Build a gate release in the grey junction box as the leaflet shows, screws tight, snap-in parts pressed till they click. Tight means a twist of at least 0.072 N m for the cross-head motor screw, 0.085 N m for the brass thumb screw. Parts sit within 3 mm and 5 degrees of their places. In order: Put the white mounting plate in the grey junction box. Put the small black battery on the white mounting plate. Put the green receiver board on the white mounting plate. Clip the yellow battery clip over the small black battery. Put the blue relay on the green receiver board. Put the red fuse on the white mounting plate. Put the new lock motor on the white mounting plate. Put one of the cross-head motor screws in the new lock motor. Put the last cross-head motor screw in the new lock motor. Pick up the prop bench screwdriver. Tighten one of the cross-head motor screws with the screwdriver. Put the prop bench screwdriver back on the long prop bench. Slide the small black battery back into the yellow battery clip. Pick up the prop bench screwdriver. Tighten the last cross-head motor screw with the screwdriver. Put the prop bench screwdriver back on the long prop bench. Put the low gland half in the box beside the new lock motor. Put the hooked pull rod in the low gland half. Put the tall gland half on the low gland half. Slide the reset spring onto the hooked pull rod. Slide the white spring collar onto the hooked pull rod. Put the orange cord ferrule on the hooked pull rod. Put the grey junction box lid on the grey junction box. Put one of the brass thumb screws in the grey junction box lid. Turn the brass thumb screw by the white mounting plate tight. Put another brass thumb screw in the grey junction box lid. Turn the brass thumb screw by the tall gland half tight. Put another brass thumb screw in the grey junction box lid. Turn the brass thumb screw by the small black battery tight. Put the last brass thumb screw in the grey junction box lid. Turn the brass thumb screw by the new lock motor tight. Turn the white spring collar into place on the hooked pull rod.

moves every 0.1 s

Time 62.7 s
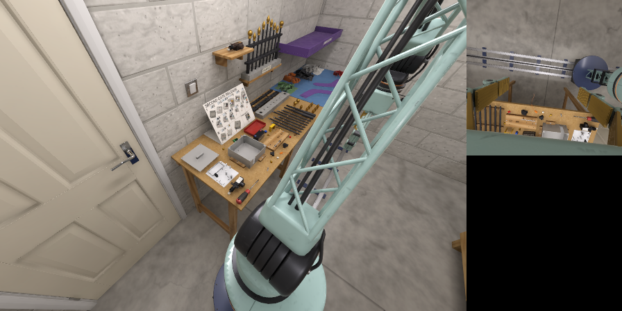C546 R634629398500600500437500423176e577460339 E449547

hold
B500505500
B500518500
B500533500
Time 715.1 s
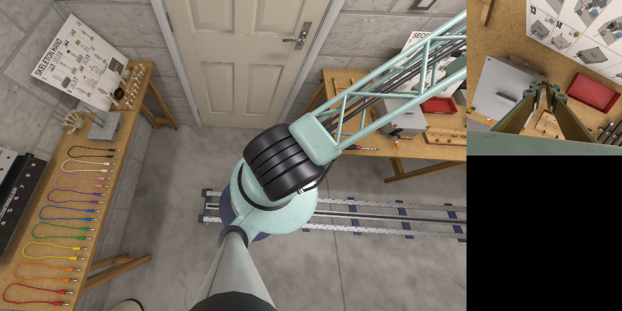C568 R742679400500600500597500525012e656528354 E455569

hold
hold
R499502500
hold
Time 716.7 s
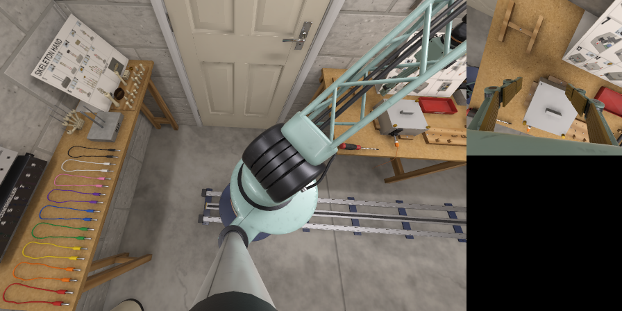C568 R702668405502600500598498521121e633499358 E455569

R446498508499501502540
R446498507500501502535
R446499507
R447499507499500503500
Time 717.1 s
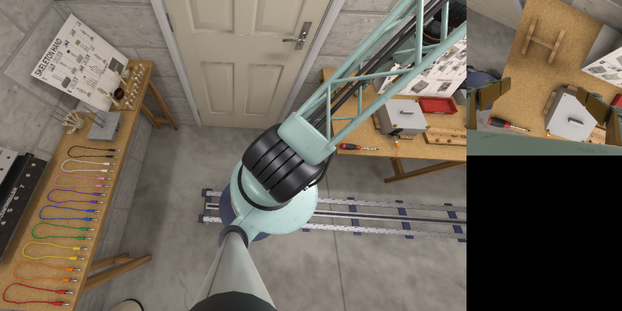C568 R676667409502600501598498520170e621489362 E455569

R446500508499500503500
R446499508
R446499507500501502500
R447500508
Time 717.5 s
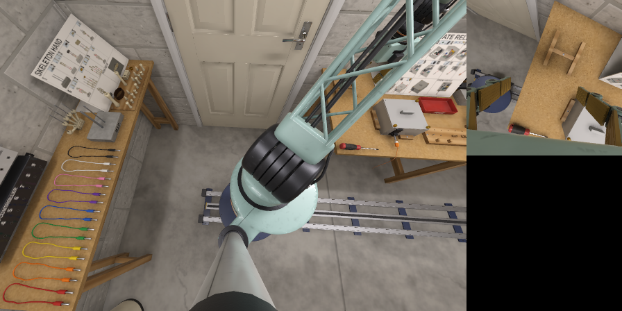C568 R652667412502600500598498519170e608483366 E455569

R446501507
R446501507499501503500
R446501508
R446501508
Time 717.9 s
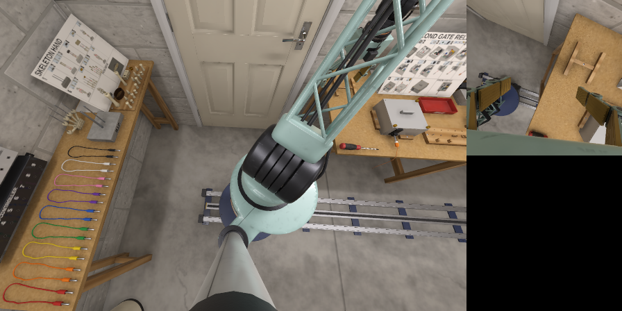C568 R628667415501600500598499517170e595478372 E455569

R446501508500501502500
R446501508
R447502508
R446503508500500502500
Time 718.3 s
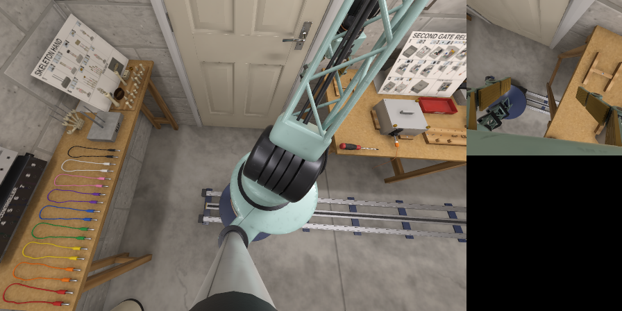C568 R605668419502600500599498516170e582475377 E455569

R446503507
R446503508500501502500
R447503508
R446504508
